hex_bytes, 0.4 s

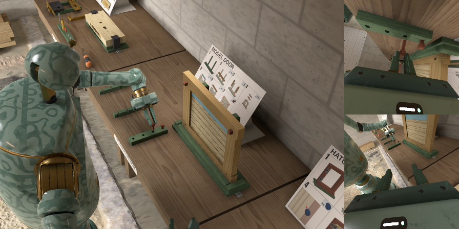R 34 1079 756, -6 34 94, 100 1 6, 54. L -84 1241 1396, 37 64 -67, 88 0 48, 13. Base. Camera 1323, 0 65 76, 100 0 0

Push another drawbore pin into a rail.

8008008008008008008285BC8679DB74B8D89F7FFF800800800
